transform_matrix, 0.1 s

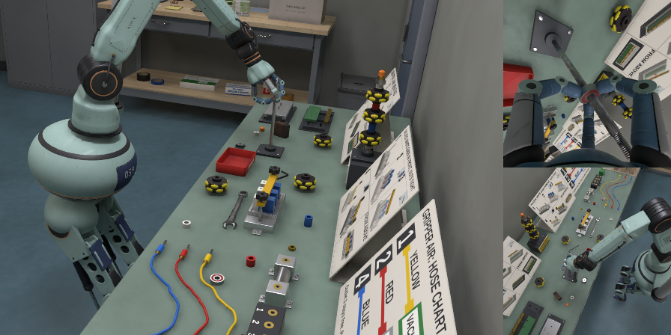R 483 270 187, 57 -2 -82, 82 -3 57, 25, tips 0 -17 125, 19 12 133, -17 13 133. Base. Camera 741 -1495 755, -16 89 -42, 97 21 8
matrix: 0.041 0.820 0.571 0.483 0.999 -0.033 -0.024 0.270 0.000 0.571 -0.821 0.187; gripper: 0.025; thumb: 0.000 -0.017 0.125; index: 0.019 0.012 0.133; middle: -0.017 0.013 0.133
base: 0.000 0.000 0.000

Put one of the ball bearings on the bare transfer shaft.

matrix: 0.043 0.812 0.582 0.481 0.999 -0.033 -0.027 0.269 -0.003 0.582 -0.813 0.133; gripper: 0.009; thumb: 0.000 -0.012 0.126; index: 0.001 0.000 0.119; middle: -0.001 0.001 0.120
